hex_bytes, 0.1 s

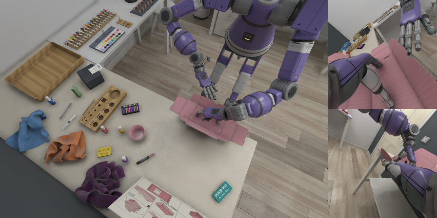R 243 931 627, 9 97 -23, 33 -25 -91, 30, tips 55 104 74, 27 143 97, 5 154 102, -16 141 102. L 232 905 431, -3 100 0, 90 3 -43, 96, tips 15 13 123, 23 -106 124, 6 -106 125, -10 -40 67. Base. Camera 1700, -2 88 48, 100 2 0

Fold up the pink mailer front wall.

7CC87A7E58047DA892B10800800800800800800800800800800800800800800800800800800000800800800800800800800800800800800800800800800
